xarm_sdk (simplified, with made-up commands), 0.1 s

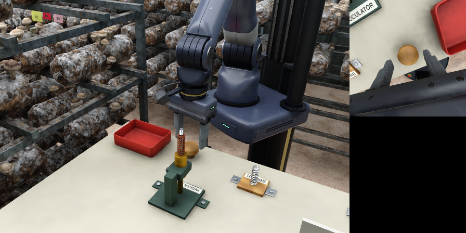R 401 208 55, 1 -1 -100, 32 -95 1, 63. Camera 790 758 492, -46 -74 -49, -85 52 1
arm.set_servo_cartesian([401.5, 208.5, 55.4, 179.5, -0.2, 18.7])
arm.set_gripper_position(483)

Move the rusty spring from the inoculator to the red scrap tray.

arm.set_servo_cartesian([408.9, 216.5, 91.0, 179.6, -0.2, 18.7])
arm.set_gripper_position(260)
